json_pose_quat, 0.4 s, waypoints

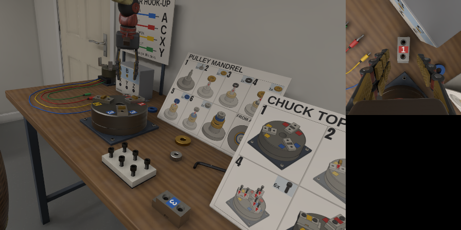R 720 -143 138, 11 6 -99, 50 -87 0, 54. Camera -149 -656 408, 87 28 -41, 35 -93 11
{"arm": {"position": [0.720, -0.143, 0.138], "rotation": [0.014, -0.964, -0.259, -0.060], "gripper": 0.054}}

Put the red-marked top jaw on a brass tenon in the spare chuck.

{"arm": {"position": [0.721, -0.143, 0.039], "rotation": [0.017, -0.973, -0.221, -0.070]}}
